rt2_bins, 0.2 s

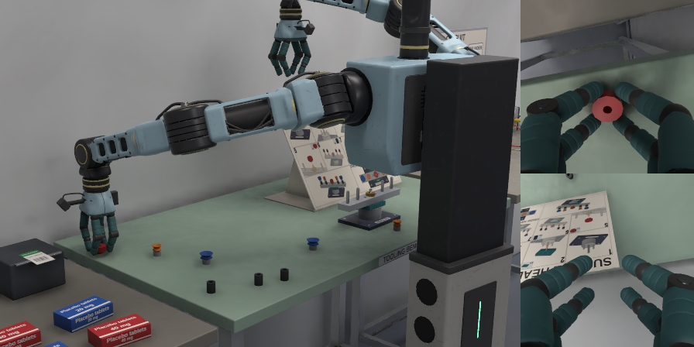R 523 -38 373, 0 0 -100, 0 100 0, 27, tips 19 -21 131, 19 22 131, -19 22 131, -19 -21 131. L 470 561 17, 0 0 -100, 100 -3 1, 10, tips 19 15 131, 19 -12 131, -19 -14 131, -19 14 131. Base. Camera -1041 1230 602, 78 -58 -25, -60 -80 0

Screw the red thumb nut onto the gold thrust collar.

0 128 128 128 128 128 128 193 128 128 128 128 128 128 128 128 128 128 128 128 128 128 128 128 128 128 252 128 126 128 128 131 128 128 129 128 128 126 128 128 128 128
